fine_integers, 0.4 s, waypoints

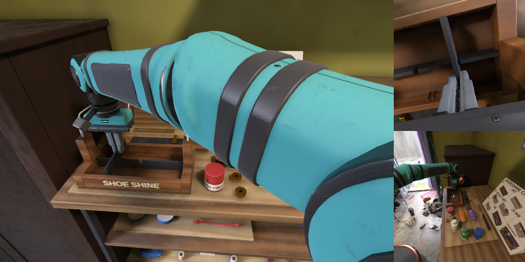R 434 756 880, 0 0 -100, -31 95 0, 5. Camera 98 366 1245, 77 32 -55, 38 -92 -1
43398,75586,88023,4927,-31021,67,472

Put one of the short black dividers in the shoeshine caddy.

43410,75621,87367,4924,-31028,52,0
